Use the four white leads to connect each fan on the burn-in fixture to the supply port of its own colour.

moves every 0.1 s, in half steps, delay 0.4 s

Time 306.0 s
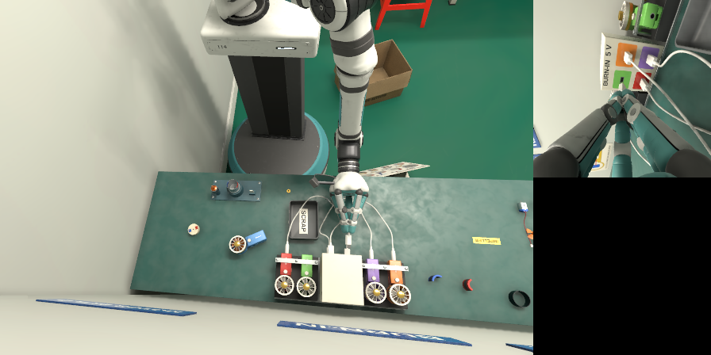C567 R529700288492521403571570508000t500493650i509497651m506507651r496506651l490497652e520587367

R499500493508482583500
R499498493507482585500
R498498495506482580500
R500498496506486565500
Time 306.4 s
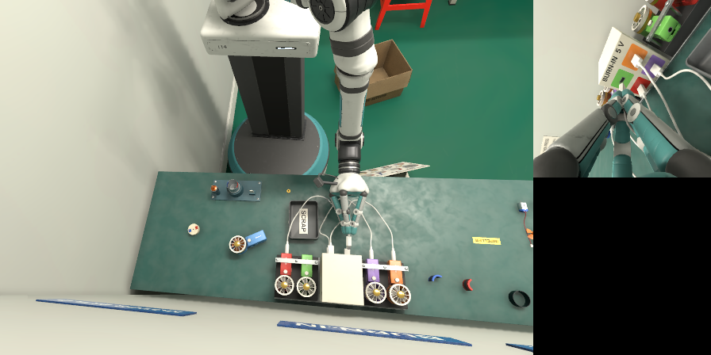C567 R530700287492521403541590516000t500493650i509497651m506507651r496506651l490497652e520587366

R499498497505490545500
R498498499501494524500
hold
hold
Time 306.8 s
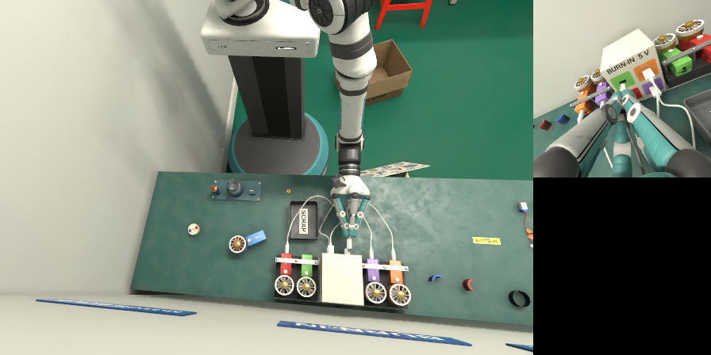C567 R530700285492521403473594522000t500493650i509497651m506507651r496506651l490497652e519588366

hold
hold
R498498499t500515493i482506491m488485491r510486492l519506491
R498498495t500513493i484505492m489487492r508487493l517505492
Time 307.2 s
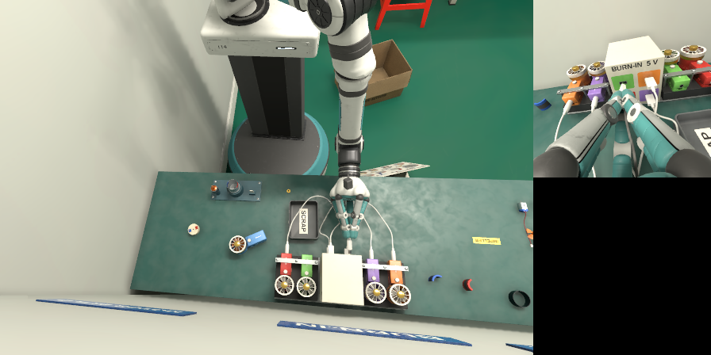C567 R530700285492521402458588522000t500493650i509497651m506507651r496506651l490497652e519588365

R499498493t500512494i485504493m490488493r507489494l515504493
R499498493t500511495i486504494m491489494l514504494
R499500493t500511495i487504494m492490494r506490495
R496500494i488504494r506491495l513504494
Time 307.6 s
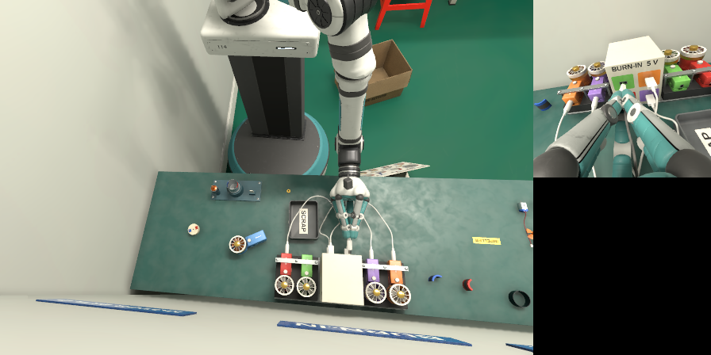C567 R530701284492521402458588522000t500493650i509497651m506507651r496507651l490498652e519589365

R497498492t500509496i489503495m493491495r505492496l511503495
R497496490500500500500
R497496490
hold
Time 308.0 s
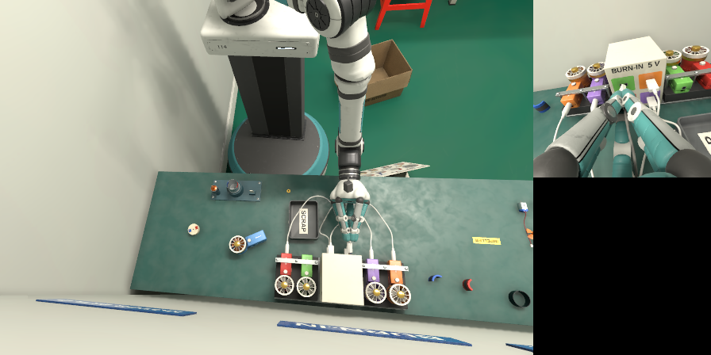C567 R530701283492521402458588522000t500493650i510497652m507508652r496507651l490497652e519589365

hold
hold
hold
hold
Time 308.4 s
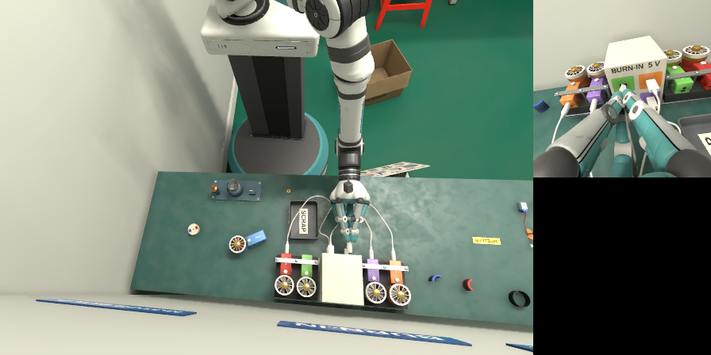C567 R530701283492521403458588522000t500494650i510498652m506508652r497508651l490498652e518589364

Rt500505497i491502496m495493496r502493497l508501496
Rt500498498i498499497m499499497r498499498l502499497
Rt500493498i505497498m502503496r495504497l495497498
R499498493t500492497i506497496m505507497r492507498l496497495
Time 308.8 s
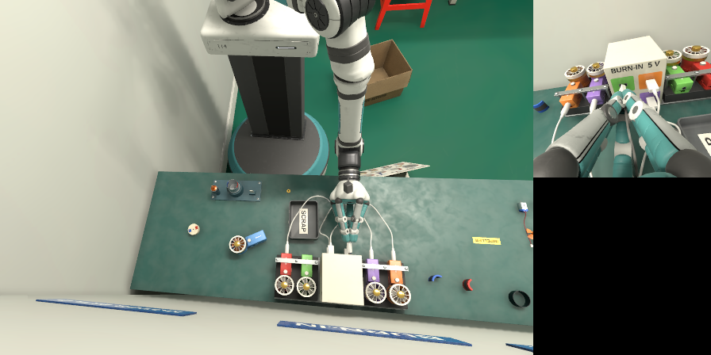C567 R530701283492521403458588522000t500494650i510498652m506508652r497508651l490498651e518589364

Rt500492497i506498495m504506495r495505496l498499495
Rt500497498i503499497m502503498r497503497
Rr500500498
Rt500501500i500500501m500500501r500499500
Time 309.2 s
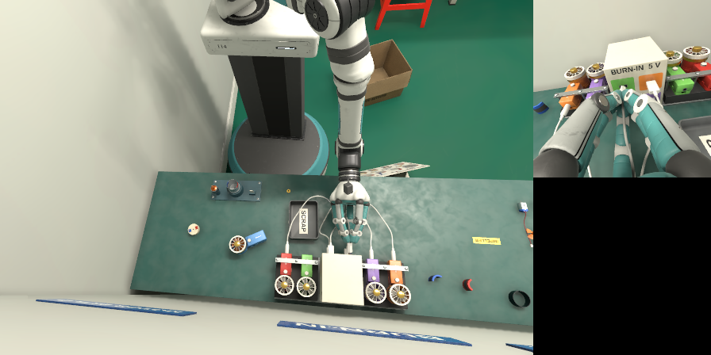C567 R529701281492521403458588522004t500490648i510497649m506508649r495509649l488496651e518589364

hold
R498498499
R497498497
R497498497
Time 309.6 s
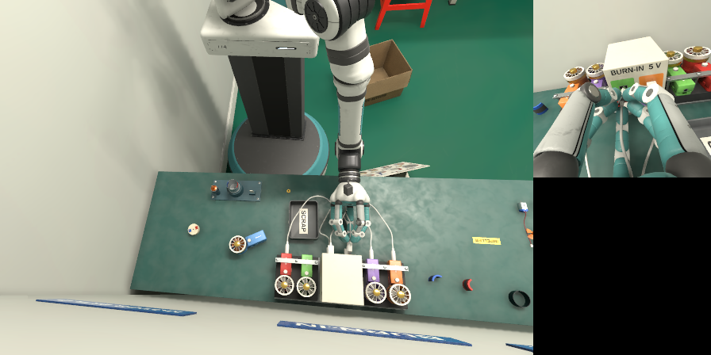C567 R529701281492521403458588522014t500485646i514495646m509512646r491513646l487496646e518589364

hold
hold
hold
Rr501500500
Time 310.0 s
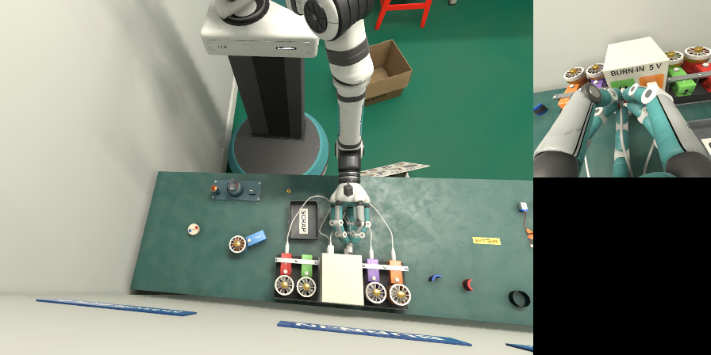C567 R529701280492521403458588522014t500485646i514496647m509512647r491512647l487496646e518590364

hold
Rt500502500i497501500m498498500r502498500l503501500
Rt500504500i495501500m497496500r503496500l504501500
Rt500504500r503496500l504501500
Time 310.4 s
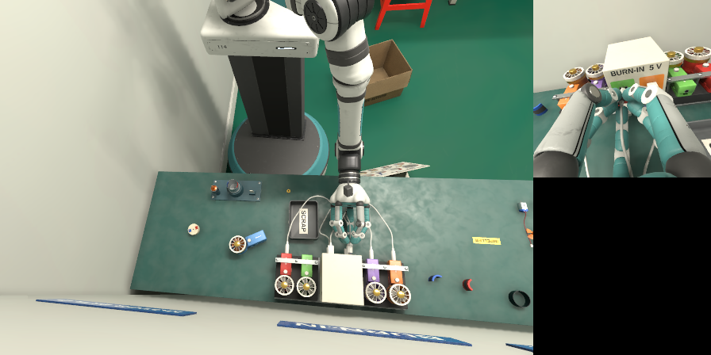C567 R529701280492521403458588522014t500485646i514496647m509512647r491512647l487496646e517590364

Rt500504500i495502500m497496500r503495500l505501500
Rt500505500i493502501m496495500r501498500l505502500
Rt500506500i492503502m496494501r500499499l507502502
Rt500507499i492503500m495492500
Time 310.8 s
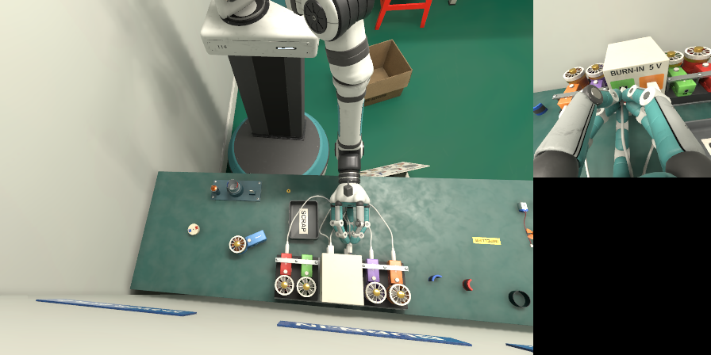C567 R529701281492521403458588522009t500488647i512496647m508510647r493510647l489496647e518590364

Rt500508498i497501496m494491498l502500497
Rt500510499m496492498
Rt500510497i491502496m495491495r504495497l509501496
Rt500510494i484504495m492486493r507491495l517503495
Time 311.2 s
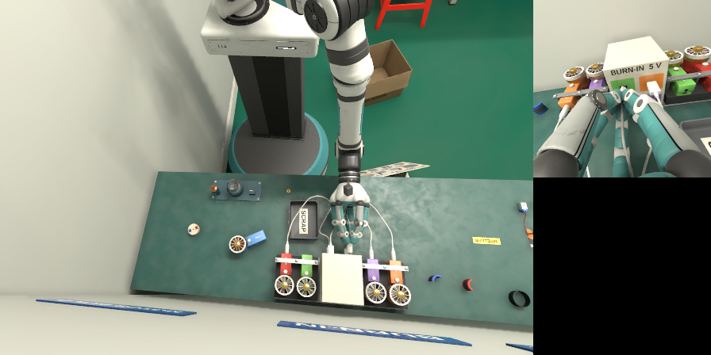C567 R529701281492521403458588522007t500489649i509498651m506510650r492510648l490498651e518590364

Rt500510492i482504493m492485492r508490494l518505494
Rt500511492i481504491m492484491r509490493l518506491
Rt500512493i480504490m491483491r509490493l519507490
Rt500513492i479504489m490481489r509489492l520507489
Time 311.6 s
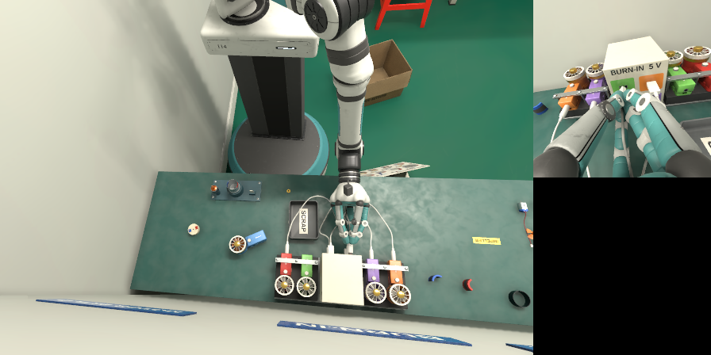C567 R529701281492521403458588522003t500493650i511499651m503509651r492509647l490497650e518590364

Rt500513493i481504490r509489492l521507489
hold
hold
R497498503
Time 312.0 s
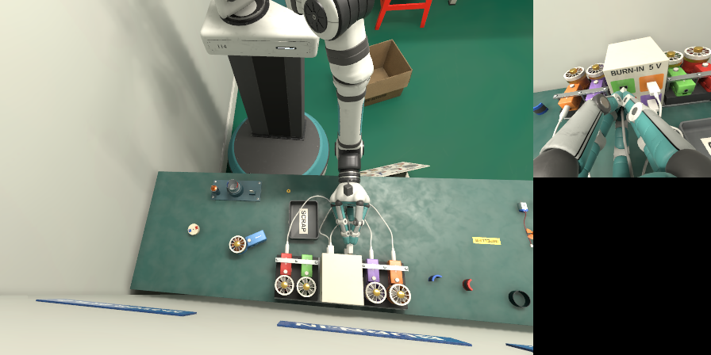C567 R529701281492521403458588522001t500493648i507500650m503508651r494507647l492497651e518590364

R494496509501502498500
R495494513500504489500
R497494514496504477500
R496496511495508464500
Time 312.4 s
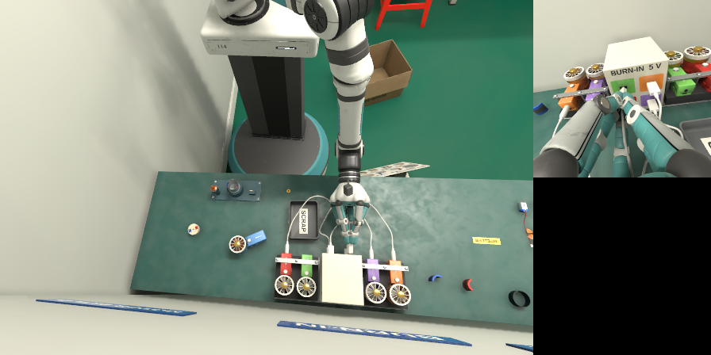C567 R529701281492521403458588522001t500493649i506500650m503508651r494507647l492497651e518590364

R495498507495510453500
R499496504494512446500
R499496504495512444500
R499498502495510448500
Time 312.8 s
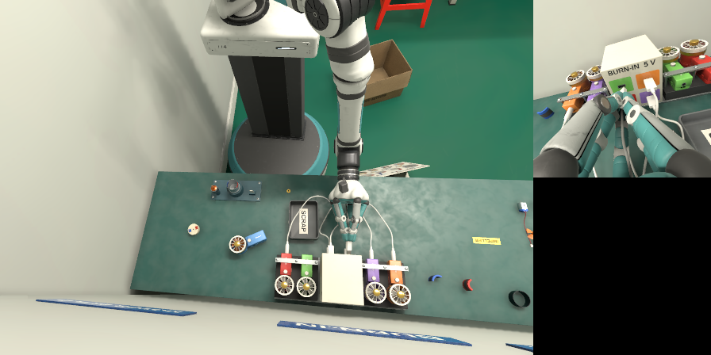C567 R529701283492521403470593522001t500493649i506500650m503508651r494507647l492497651e518589364

R497498501497508460500
R497498501498506478500
R499496502
hold
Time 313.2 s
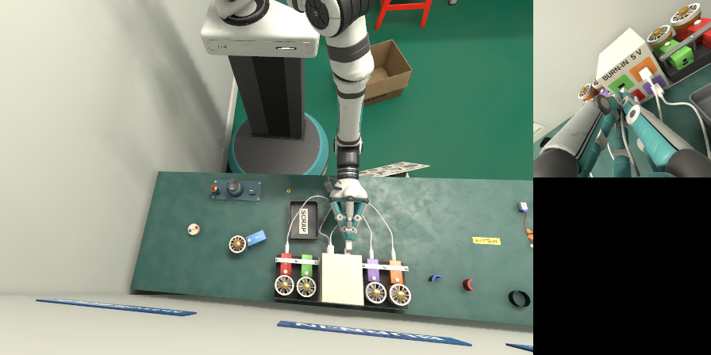C567 R528700283492521403515597519001t500493649i506500650m503508651r494507647l492497651e518588365

hold
R496496499
R495496496
R498498495
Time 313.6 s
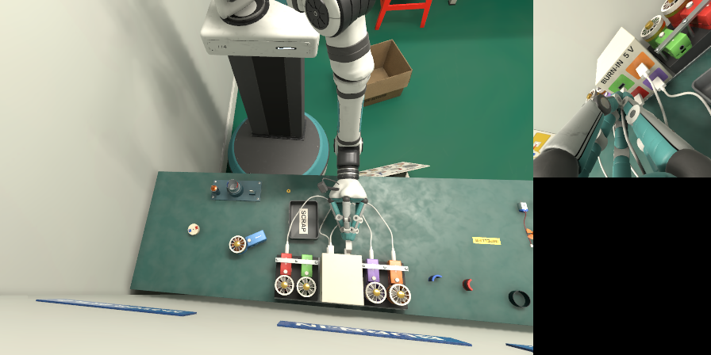C567 R528700283491521403525595518001t500493649i506500650m503508651r494507647l492497651e518588365

R498500495
R498498495
R498498495
hold
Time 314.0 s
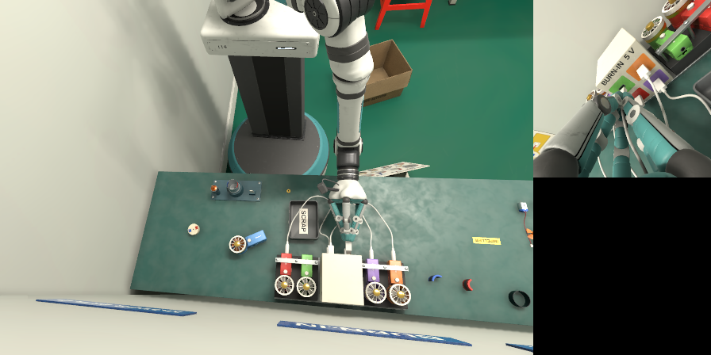C567 R528700282491521403524595518001t500493649i506500650m503508651r494507647l492497651e518588364

R499498497
hold
hold
hold
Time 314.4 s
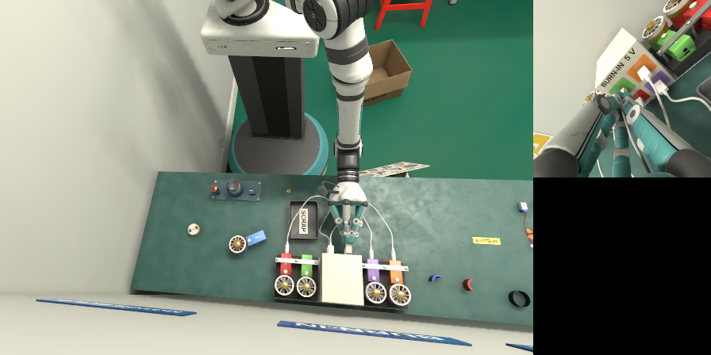C567 R528701281491521403524595518001t500493649i506500650m503508651r494507647l492497651e517589364

hold
R498502499
R501506498
R501510496
